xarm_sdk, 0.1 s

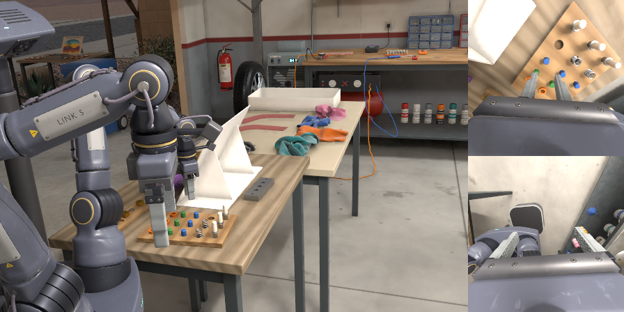R 320 -306 379, 0 0 -100, 0 -100 0, 110. L 289 437 105, 0 1 -100, 32 -95 -1, 33. Base. Camera 432 -1011 723, 0 94 -33, 100 -3 -6
right.set_servo_cartesian([319.8, -306.2, 378.5, -180.0, 0.0, 0.0])
right.set_gripper_position(850)
left.set_servo_cartesian([288.7, 437.1, 104.8, -179.6, -0.2, 18.5])
left.set_gripper_position(255)
base.move(0.0, 0.0, 0.0)

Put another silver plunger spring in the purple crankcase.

right.set_servo_cartesian([320.0, -306.4, 378.4, -180.0, 0.0, 0.0])
left.set_servo_cartesian([316.3, 393.4, 86.3, -180.0, -0.2, 21.2])
